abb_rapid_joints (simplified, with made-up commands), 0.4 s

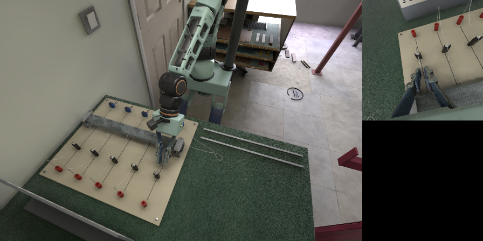R joints -30 24 -34 108 30 24 157, 623 21 43, 50 0 -87, 0 -100 0, 13. Torso joints 236. Base. Camera 873 201 644, -58 -23 -78, -35 94 -2
MoveAbsJ [-30.4,23.8,-34.0,107.8,30.0,24.4,157.5], v10, fine, tool0;
g_MoveTo 13.0;
Set_torso [236.0];
Set_base [0.0,0.0,0.0];

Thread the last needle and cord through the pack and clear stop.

MoveAbsJ [-30.5,23.8,-34.0,107.9,30.0,24.3,157.5], v10, fine, tool0;
g_MoveTo 0.0;
Set_base [-0.1,0.1,0.0];
